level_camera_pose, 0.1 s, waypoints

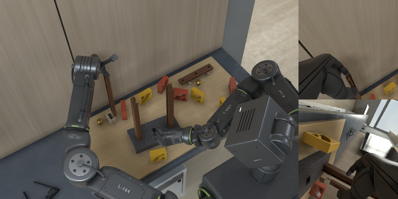R -21 1176 724, -53 37 76, -82 0 -57, 21, tips 12 16 104, 13 62 105, 5 36 62, -8 34 56, -18 33 50. L -201 969 844, 33 93 18, 49 0 -87, 12, tips 12 -22 105, 13 -57 105, 5 -36 54, -8 -33 49, -18 -33 45. Base. Camera 1304, -4 80 59, 100 5 0
R495794431447537576418500443021t500500500i500500500m500500500r500500500l500500500 L450742461533593518549500413012t500500500i500500500m500500500r500500500l500500500 B500500500

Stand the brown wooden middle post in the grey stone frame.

R495794431446537576418500442021m500500499l500501500 L464738455532593519550500414000t502484496i502514496r500499498l500499499
